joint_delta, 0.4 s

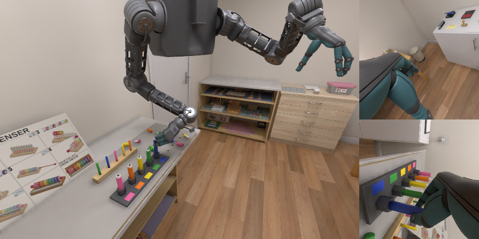R joints -35 2 -28 102 -69 -108 55, 117 -261 115, -58 -61 -54, 72 -69 1, 7, tips 17 31 125, 16 60 126, 7 45 64, -10 42 56. L joints 50 39 -42 118 38 -98 49, 543 168 477, 0 0 -100, -100 0 0, 96, tips 15 12 123, 21 -106 124, 4 -106 125, -13 -107 122. Torso joints 727. Base. Camera 749 -541 570, -75 50 -43, 56 83 -1

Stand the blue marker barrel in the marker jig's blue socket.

R507496504476505510514494t501510497i501492498m500499499r500501499 B500500500
